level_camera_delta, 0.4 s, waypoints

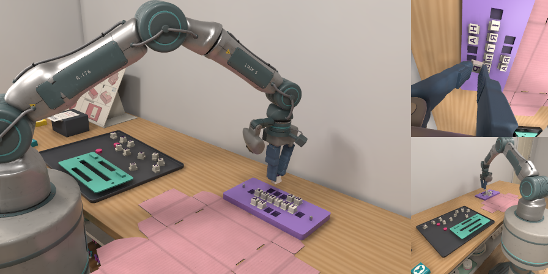R 208 521 974, -2 100 -1, -81 -2 -58, 16. Base. Camera 1371, 1 38 92, 100 -2 0

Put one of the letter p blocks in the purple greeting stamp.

R527523491500482499485
